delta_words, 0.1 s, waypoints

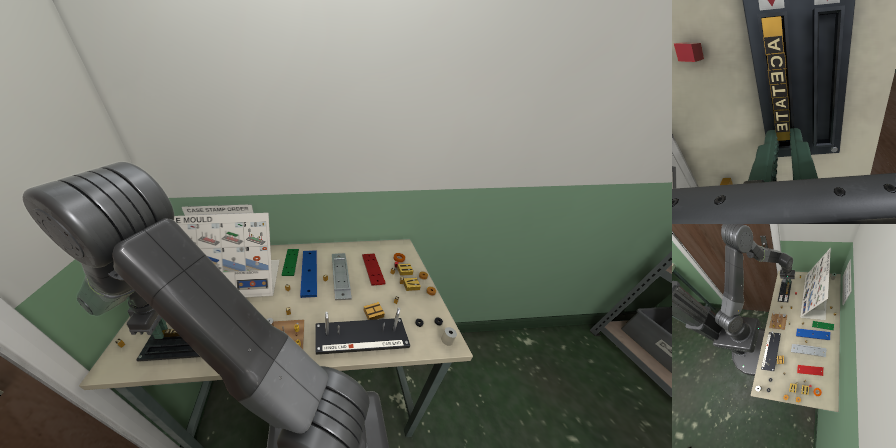R -507 644 397, -14 99 -1, 8 0 -100, 12. Base. Camera 678, 0 56 83, 100 0 0

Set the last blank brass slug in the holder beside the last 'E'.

R right 0 cw 1 open 16 B500500500
